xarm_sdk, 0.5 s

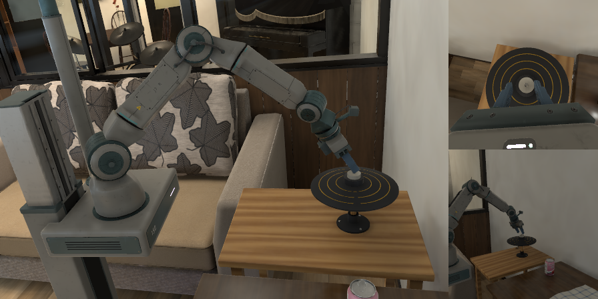R 725 147 950, 49 10 -87, 20 -98 0, 46. Base. Camera 571 -911 1519, -18 89 -42, 98 14 -12
arm.set_servo_cartesian([725.1, 146.6, 949.9, -179.9, -29.9, 11.5])
arm.set_gripper_position(353)
base.move(0.0, 0.0, 0.0)

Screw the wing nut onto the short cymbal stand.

arm.set_servo_cartesian([731.9, 264.3, 969.1, -181.8, -40.6, 4.1])
